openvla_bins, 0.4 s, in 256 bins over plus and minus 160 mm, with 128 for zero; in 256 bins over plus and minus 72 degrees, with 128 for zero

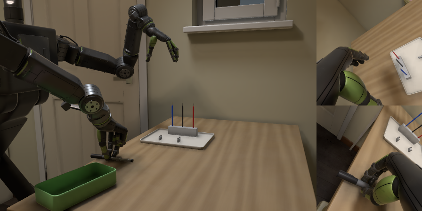R -154 157 881, 0 99 17, 41 -16 90, 7, tips 16 34 124, 24 56 126, 7 57 125, -10 43 56, -22 42 51. L 13 -195 1166, 1 99 17, -96 -3 27, 96, tips 15 12 123, 21 -106 124, 4 -106 125, -13 -107 122, -28 -104 102. Base. Camera 317, -2 -99 -17

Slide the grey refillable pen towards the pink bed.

144 125 145 128 128 128 0 128 128 128 128 128 128 128 128 128 128 128 128 128 128 128 128 128 128 128 128 128 255 128 128 128 128 128 128 128 128 128 128 128 128 128 128 128 117 107 128
